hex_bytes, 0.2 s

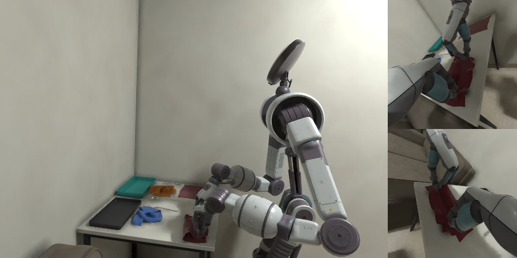R 92 653 1330, -2 100 -2, -79 -3 -61, 0, tips 21 52 153, 30 66 154, 6 64 154. L 75 656 1174, -6 100 8, 56 10 -83, 0, tips 21 -51 153, 31 -66 155, 6 -63 154. Base. Camera 704, 1 14 99, 100 -6 0

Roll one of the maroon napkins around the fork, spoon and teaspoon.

8197FA80C801807739FFF80B7D98097F681C80A80081980081E80680B8018138C6FFF7FD83180C7F87DB80B7FF7E1802800800800
